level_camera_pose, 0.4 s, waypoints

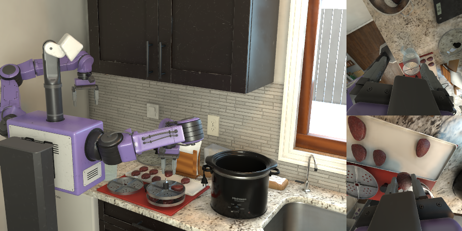R -14 775 1795, 1 100 1, 99 0 -15, 38. L -426 504 1996, 0 100 0, 92 0 39, 94. Base. Camera 1780, 0 27 96, 100 -1 0
R496694699501600501599500485038 L393626749500600500592500539094 B500500500

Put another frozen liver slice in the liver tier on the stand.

R491691682500600500599499515033
